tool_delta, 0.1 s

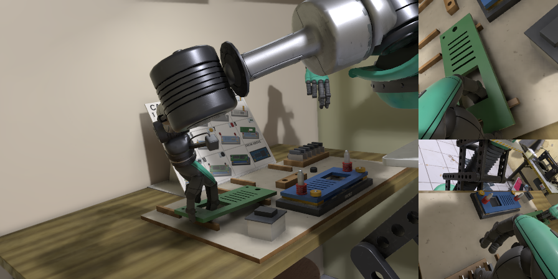R 379 167 1371, 1 100 0, -10 0 -100, 30, tips 15 25 124, 24 69 125, 6 69 125, -10 41 66, -21 39 60. L -53 340 868, -18 96 -22, -60 -28 -75, 36, tips 15 -22 124, 23 -74 125, 6 -72 124, -10 -40 60, -21 -40 54. Base. Camera 1178, -2 18 98, 100 9 0

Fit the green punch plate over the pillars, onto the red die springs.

R501500500500500500501t500500500m500500500r500500500l500500500 L500504489485500500482t501484497i499509499m500505498r500499499l500500498 B500500500
